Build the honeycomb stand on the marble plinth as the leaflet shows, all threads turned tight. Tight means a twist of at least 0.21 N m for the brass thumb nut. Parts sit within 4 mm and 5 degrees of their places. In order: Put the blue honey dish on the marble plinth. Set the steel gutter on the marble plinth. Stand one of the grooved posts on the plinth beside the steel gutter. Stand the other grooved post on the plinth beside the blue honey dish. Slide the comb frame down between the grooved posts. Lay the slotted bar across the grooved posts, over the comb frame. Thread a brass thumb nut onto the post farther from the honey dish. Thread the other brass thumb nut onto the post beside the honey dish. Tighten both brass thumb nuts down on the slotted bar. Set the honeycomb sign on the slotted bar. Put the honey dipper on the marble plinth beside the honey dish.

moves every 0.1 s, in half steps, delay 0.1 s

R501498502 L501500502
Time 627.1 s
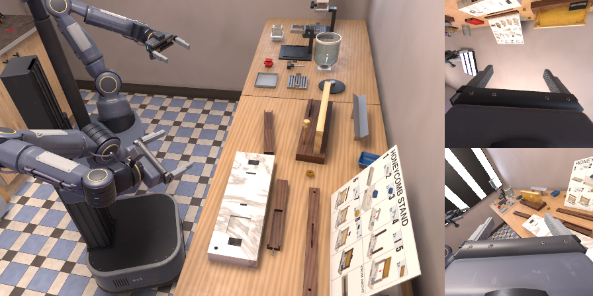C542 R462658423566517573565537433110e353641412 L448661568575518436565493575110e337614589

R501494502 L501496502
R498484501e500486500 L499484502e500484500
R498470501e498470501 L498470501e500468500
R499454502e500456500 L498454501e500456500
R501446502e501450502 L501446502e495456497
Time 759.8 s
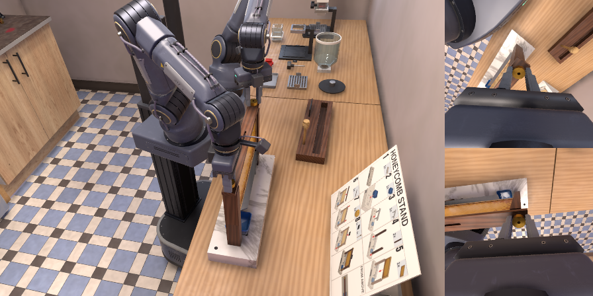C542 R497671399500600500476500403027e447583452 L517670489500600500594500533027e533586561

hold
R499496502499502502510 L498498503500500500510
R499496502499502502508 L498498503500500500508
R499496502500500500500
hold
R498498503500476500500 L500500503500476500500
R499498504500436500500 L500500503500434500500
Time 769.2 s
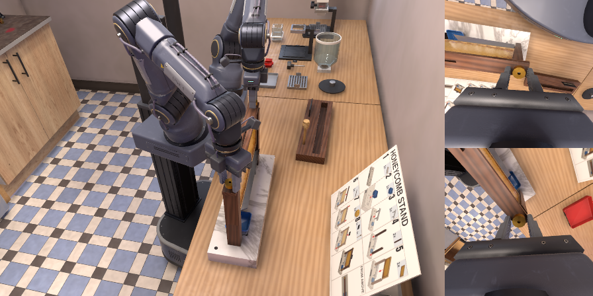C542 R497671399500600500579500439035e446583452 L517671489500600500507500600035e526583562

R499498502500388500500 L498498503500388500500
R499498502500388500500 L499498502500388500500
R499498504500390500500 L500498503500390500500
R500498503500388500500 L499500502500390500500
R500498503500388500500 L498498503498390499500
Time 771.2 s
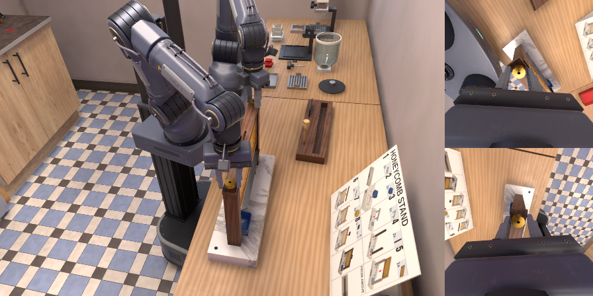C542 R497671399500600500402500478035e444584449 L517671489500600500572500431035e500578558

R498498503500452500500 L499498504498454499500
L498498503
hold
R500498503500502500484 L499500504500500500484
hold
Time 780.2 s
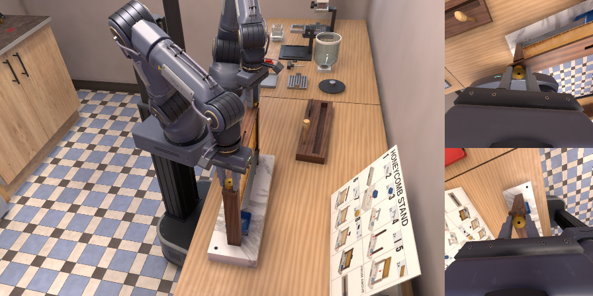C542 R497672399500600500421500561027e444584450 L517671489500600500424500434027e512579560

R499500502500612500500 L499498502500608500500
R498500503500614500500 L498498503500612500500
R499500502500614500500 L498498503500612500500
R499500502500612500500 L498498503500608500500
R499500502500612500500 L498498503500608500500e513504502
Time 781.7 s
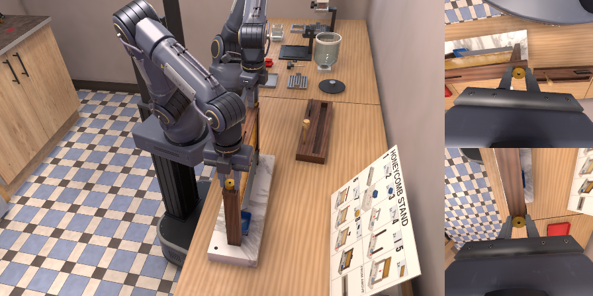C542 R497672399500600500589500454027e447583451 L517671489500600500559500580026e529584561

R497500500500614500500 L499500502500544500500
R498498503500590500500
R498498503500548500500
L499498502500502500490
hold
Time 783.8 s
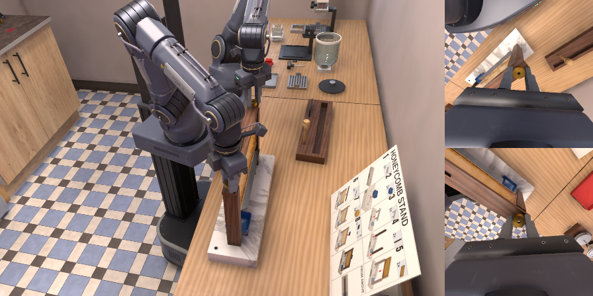C542 R497672399500600500547500412031e447583452 L517671489500600500585500553025e532585561

hold
R498498503
hold
hold
hold
R499490502 L498490503
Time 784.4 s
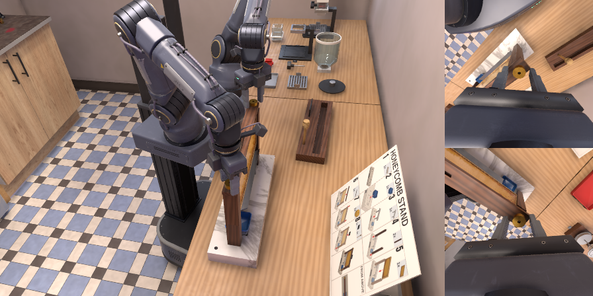C542 R497672399500600500546500411045e447583452 L517671489500600500585500552045e532585561

R500478503 L498480503
R500462503 L498466503
R500454503500498500500 L501456506
R508452503502494497500 L508454516499494502500
R516456502506488495500 L519462528499486504500
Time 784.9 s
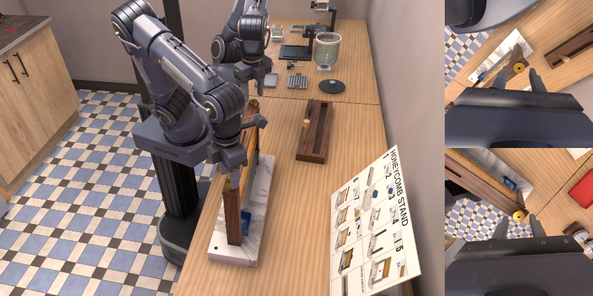C542 R497664399500600500547500412045e445582453 L517663489500600500585500552045e531584563

R526466501511482491500 L532474545498476506500
R532476500516476487500 L541486556500470507500
R537482499518472486500 L547494565500466507500
R540484499519470484500 L548496566500464507500
R542486500520470482500e533516464 L551498570499460509500
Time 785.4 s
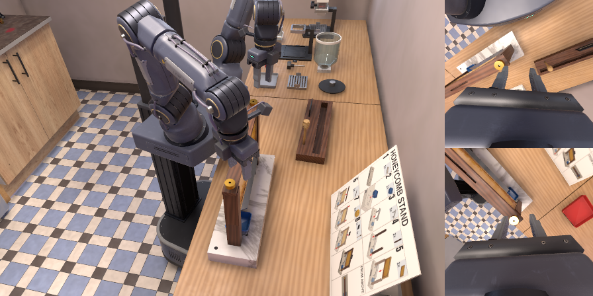C542 R505657399509599513563505423045e449583450 L527659502495600498570505571045e527583577

R539486501519470484500 L552500572500460510500
R534488500518474486500 L553500570501462508500
R529490501514478488500 L552500569500462507500
R519492501509486491500 L553498570499460509500
R509494504506492495500 L552498572499460509485
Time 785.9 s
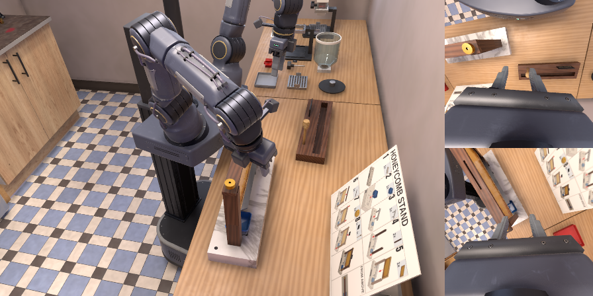C542 R514655398516594531580506440045e457588442 L540659519488599494541510591045e519582592

L551500570500462507500
R502498501501498498500 L552500569500462507500
R500498500 L552500569501462508500
L553500570501462508500
L550512565499462509500
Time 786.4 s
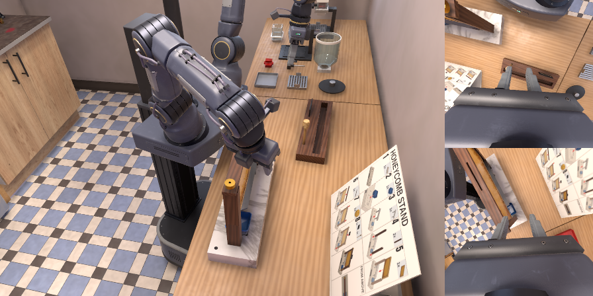C542 R515654398517593533582506443045e459589441 L554659537483598489506512599030e511582598

L544524556499462509500
L537542548500462507500
L533556543500462507500
L529566538500462507500
L529570538500460507500
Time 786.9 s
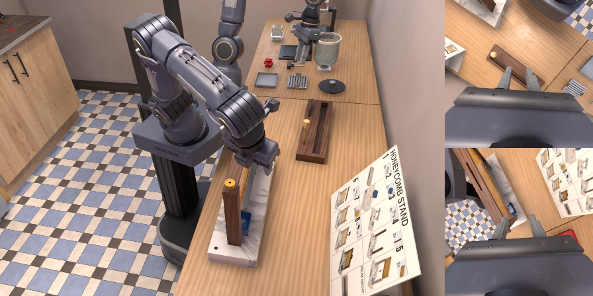C542 R515654398517593533582506443045e459589441 L565669550480596481471513595030e513582597

L528570537500462507500
L528574537499462509500
L529574535499462509500
L529574535500460507500
L528574537500460507500
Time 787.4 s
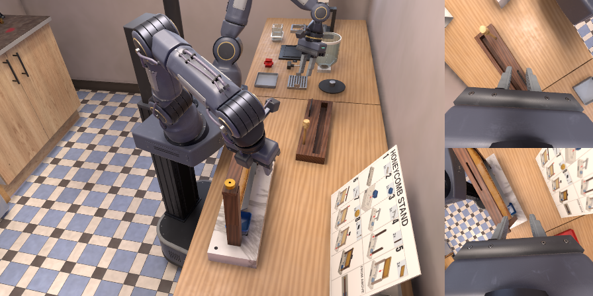C542 R515654398517593533582506443045e459589441 L573690559481594473437509577030e526585595

L526572536500462507500
L529572535500462507500
L531572536500460507500
L529572535499460509500
L529572535499462509500
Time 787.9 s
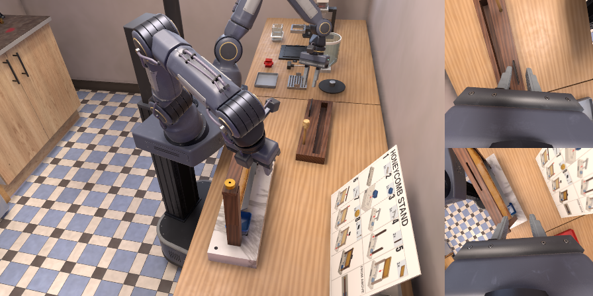C542 R515654398517593533582506443045e458589441 L581709568484593466414504551030e541593596

L525564530500468507500
L520550527501474506500
L512532518500482503500
L507518510500488500500
L502508504500494500500
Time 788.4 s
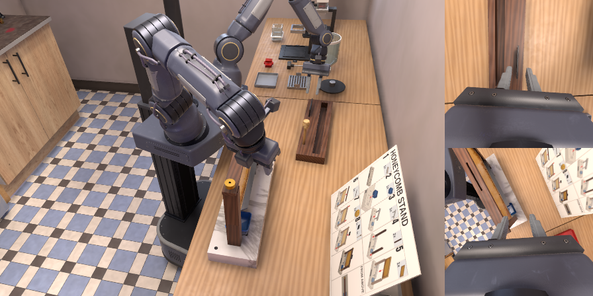C542 R515654398517593533582506443045e458589441 L586721574487592463405499532030e550601598

hold
hold
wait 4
R497500500 L497500498
hold
L498498499
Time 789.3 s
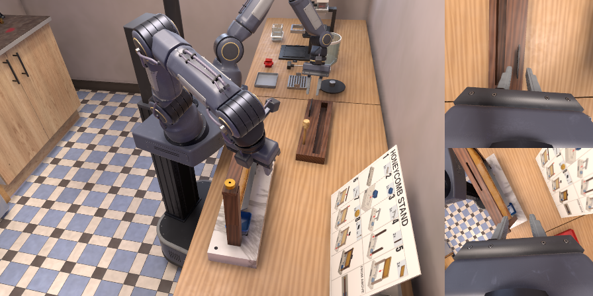C542 R515654398517593533582506443045e458589441 L586721574487592463405499531030e550601598

R497498500
hold
L498500499
L498510496e509504491
L494522491500498500500
L493536485
L494544481501498498500
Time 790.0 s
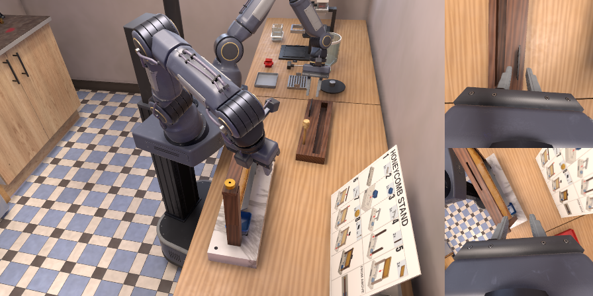C542 R515654398517593533582506443045e458589441 L586723573488592463405499531030e552602597

L496544482
L494540484
L495528489498498499500
L496518492
hold
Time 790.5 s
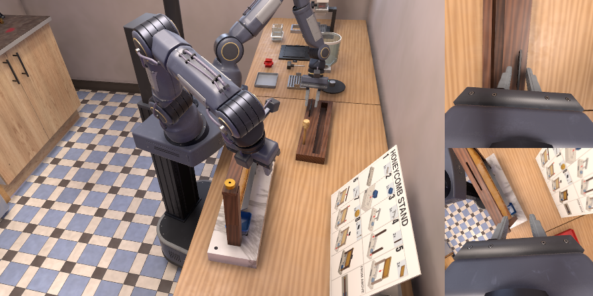C542 R515654398517593533582506443045e458589441 L585734569489592463404500529030e558609597

L498502499
hold
L499500502500500500470
hold
hold
hold
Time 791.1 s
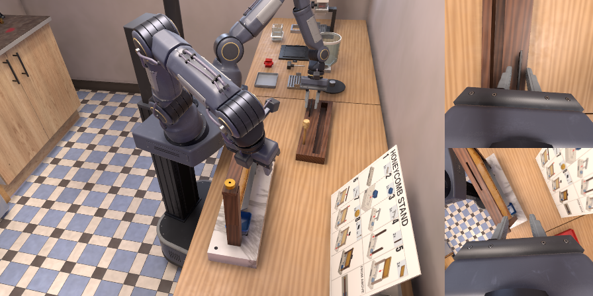C542 R515654398517593533582506443045e458589441 L585735568489592463404500529028e559610597

hold
hold
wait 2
L497490500
L498478499
L498462499
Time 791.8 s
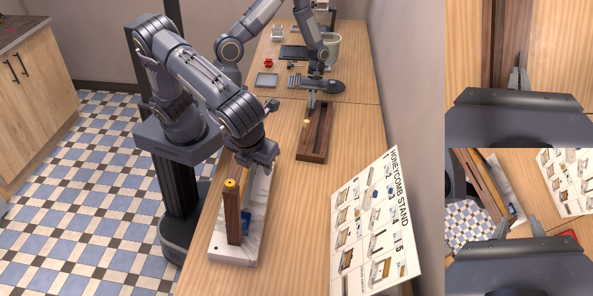C542 R515654398517593533582506443045e458589441 L585734568489592463404500529003e558608597

L495450497
L488436486
L481426474
L475418460
L469412451
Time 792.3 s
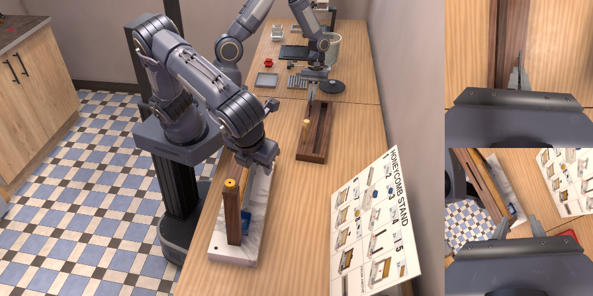C542 R515654398517593533582506443045e458589441 L582719564489592463404500529003e546597594

L463408444500498500500
L462408443
L461406441
L461408441499500502500
L463410444
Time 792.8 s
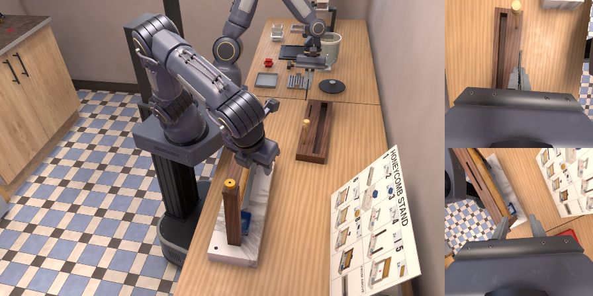C542 R515654398517593533582506443045e458589441 L574698551490592463404501528003e530586593

L462410443499498502500
L463408442
L463410442
L463408442500498500500
L461410441
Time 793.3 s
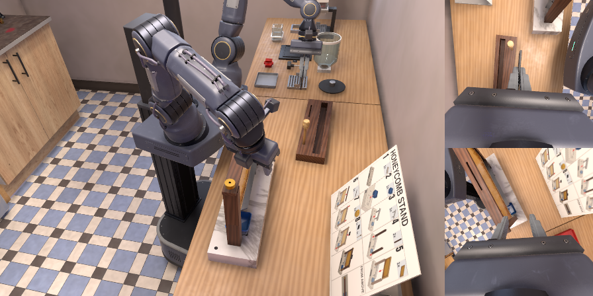C542 R515654398517593533582506443045e459589441 L565675536490592463404500527003e514582596

L459424437
L455444429499498502500
L449464420
L443480415
L438488407
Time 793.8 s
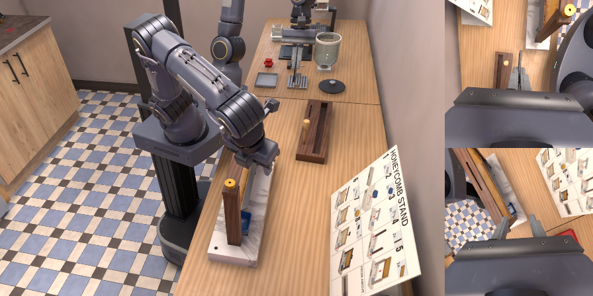C542 R515654398517593533582506443045e459589441 L552657516490593463403500525003e512582596

L440494405499498502500
L438498404
L438500404
L438498404
L440498405500498500500
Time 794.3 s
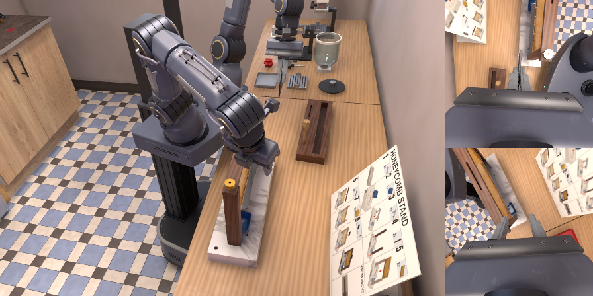C542 R515654398517593533582506443045e459589441 L537656491490593464403499524003e522581583

L440498405e518500420
L438498407498498499500
L438498407
L438498407
L440498405499498502500
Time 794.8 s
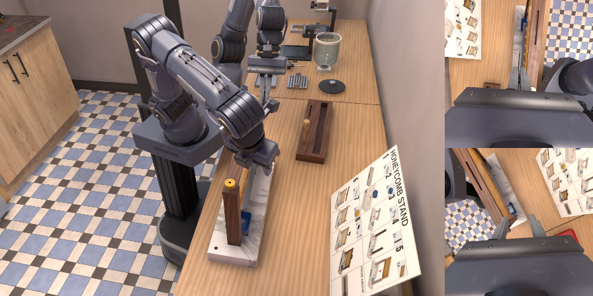C542 R515654398517593533582506443045e458589441 L521656466491593464403499523003e525582561

L440500405
L446506420
L460514439
L473518461
L485520477
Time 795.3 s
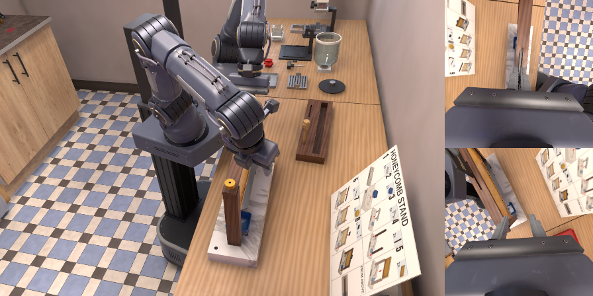C542 R515654398517593533582506443045e458589441 L508658445491593464402499522003e522587542

L493516490
L496510499
L498506503
hold
hold
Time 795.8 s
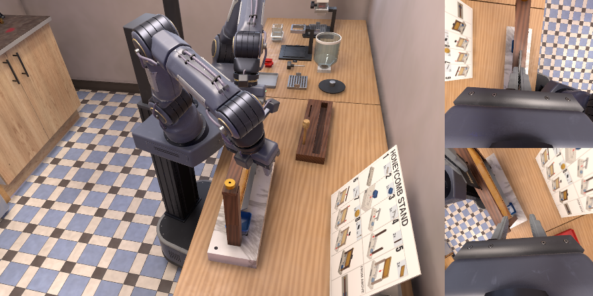C542 R515654398517593533582506443045e458589441 L507662443491592463402499522003e522587540

hold
hold
L499498504
L501498506500498500500
hold
L499498504
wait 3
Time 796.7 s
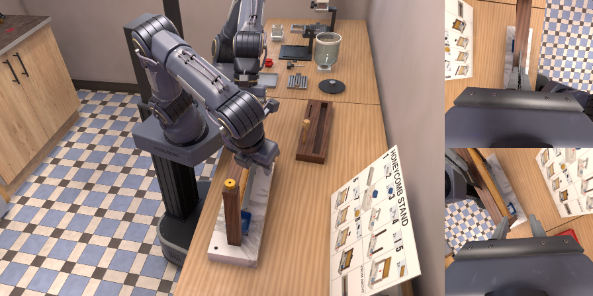C542 R515654398517593533582506443045e458589441 L507662443491593463402499521003e522587540

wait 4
L497500505495502497500
L495502507489502495500
L497506505486502495500
L498510503486500495500
L500510500
L499508502
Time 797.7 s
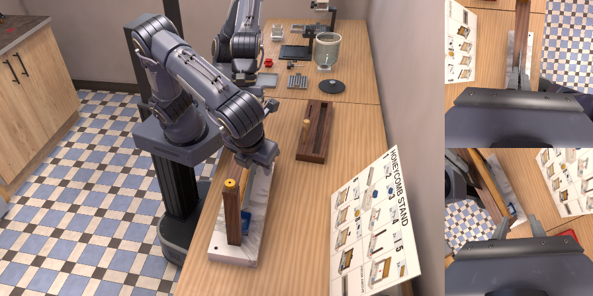C542 R515654398517593533582506443045e458589441 L506663443494589455403505522003e520586543

hold
L497502505
hold
L497502505
L497502505499500502500
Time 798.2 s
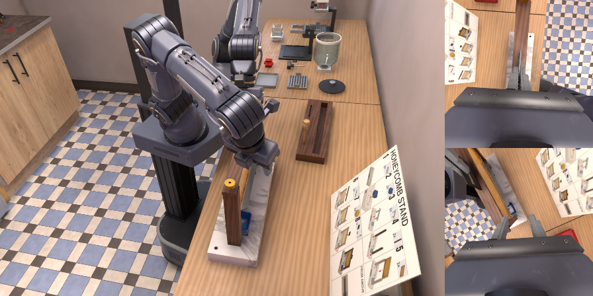C542 R515654398517593533582506443045e458589441 L506664443494589455403505522003e520586543

L497504508
L500504510499500504500
L503502510501500506500
L503502507503500507500
L502506504507500505500
